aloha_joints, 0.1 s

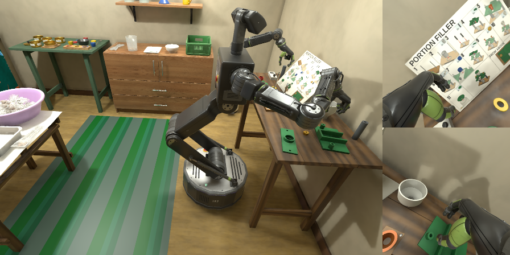R joints 80 43 -66 104 55 -89 58, 549 -180 925, 0 1 -100, 100 -6 0, 47, tips 15 16 125, 24 78 126, 6 79 126, -10 40 66, -21 39 60. L joints 65 79 -42 108 82 -79 17, 459 389 971, 0 0 -100, -99 17 0, 43, tips 15 -18 124, 24 -76 126, 7 -76 125, -10 -40 66, -21 -39 59. Torso joints 308. Base. Camera -180 -1146 1476, -2 80 -60, 100 5 3
[1.131, 1.381, -0.725, 1.893, 1.434, -1.372, 0.296, 0.45, 0.015, -0.018, 0.124, 0.024, -0.076, 0.126, 0.007, -0.076, 0.125, -0.010, -0.040, 0.066, -0.021, -0.039, 0.059, 1.396, 0.743, -1.156, 1.812, 0.955, -1.553, 1.010, 0.49, 0.015, 0.016, 0.125, 0.024, 0.078, 0.126, 0.006, 0.079, 0.126, -0.010, 0.040, 0.066, -0.021, 0.039, 0.060, 0.308, 0.000, 0.000, 0.000]

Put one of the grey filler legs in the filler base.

[1.143, 1.348, -0.716, 1.674, 1.474, -1.372, 0.061, 0.38, 0.016, -0.024, 0.124, 0.023, -0.072, 0.125, 0.007, -0.073, 0.125, -0.010, -0.040, 0.065, -0.021, -0.039, 0.058, 1.463, 0.650, -1.196, 1.588, 0.887, -1.626, 1.118, 0.46, 0.015, 0.016, 0.125, 0.024, 0.075, 0.126, 0.006, 0.076, 0.126, -0.010, 0.040, 0.066, -0.021, 0.039, 0.059, 0.309, 0.000, 0.000, 0.000]
